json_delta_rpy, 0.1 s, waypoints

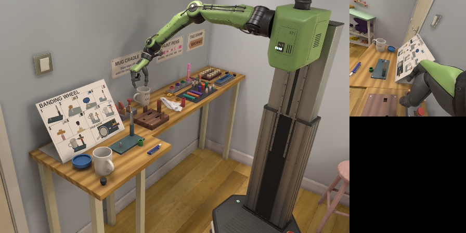R 355 -644 218, 3 19 -98, 98 -22 -1, 30, tips 15 16 125, 15 78 125, 6 43 74, -10 40 66. Base. Camera 1392 581 892, -65 -60 -47, -70 71 5

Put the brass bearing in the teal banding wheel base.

{"arm": {"position": {"x": -28.4, "y": -13.9, "z": -20.0}, "rotation": {"roll": 1.8, "pitch": 1.7, "yaw": -9.1}, "thumb": {"thumb_x": 0.1, "thumb_y": 0.0, "thumb_z": 0.0}, "index": {"index_x": -0.2, "index_y": 0.6, "index_z": 0.1}, "middle": {"middle_x": 0.0, "middle_y": -0.6, "middle_z": 0.6}, "ring": {"ring_x": 0.0, "ring_y": -0.7, "ring_z": 0.0}}}
